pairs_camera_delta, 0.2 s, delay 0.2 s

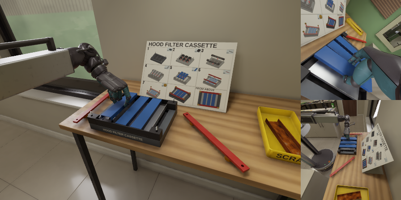R -121 9 683, 10 88 46, 91 10 -39, 39, tips 15 18 122, 24 73 123, 6 73 123, -8 28 65, -17 31 57. Base. Camera 425, -6 -86 -50

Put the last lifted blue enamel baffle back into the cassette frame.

position x=+1 y=+1 z=+4 rotation rx=+0.1 ry=+0.0 rz=-0.1 grip=-15 thumb thumb_x=+1 thumb_y=+16 thumb_z=-3 index index_x=-2 index_y=-8 index_z=-1 middle middle_x=+0 middle_y=-8 middle_z=-2 ring ring_x=+0 ring_y=+0 ring_z=+0 little little_x=+0 little_y=+0 little_z=+1 | base forward=+0 left=+0 turn_left=+0.0
